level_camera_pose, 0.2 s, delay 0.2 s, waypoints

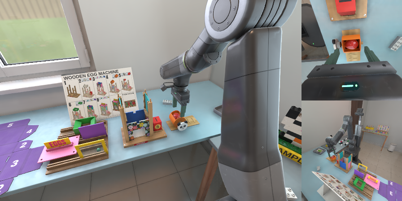R 131 439 582, 0 100 0, -28 0 96, 80. Base. Camera 1303, -2 54 84, 100 3 0
R533610396500600500472500596080 B500500500

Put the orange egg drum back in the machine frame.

R532611396500600500472500596080 B500499500
